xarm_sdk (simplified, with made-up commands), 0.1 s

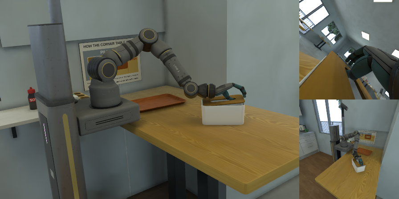R 541 -343 53, 55 -52 -66, 48 -45 76, 23, tips 13 22 104, 18 58 105, 3 57 105. Base. Camera -459 -1183 414, 52 81 -26, 83 -55 -6
arm.set_servo_cartesian([540.8, -342.8, 53.3, 131.0, 0.0, 46.9])
arm.set_gripper_position(247)
arm.move_thumb(13.1, 21.9, 103.6)
arm.move_index(18.1, 58.4, 105.0)
arm.move_middle(3.2, 57.4, 104.6)
base.move(0.0, 0.0, 0.0)

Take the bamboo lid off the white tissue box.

arm.set_servo_cartesian([538.3, -341.6, 55.2, 128.4, 0.0, 46.4])
arm.set_gripper_position(257)
arm.move_thumb(13.1, 20.9, 104.6)
arm.move_index(18.1, 57.8, 105.4)
arm.move_middle(3.2, 57.9, 105.3)
base.move(0.2, 0.0, 0.0)
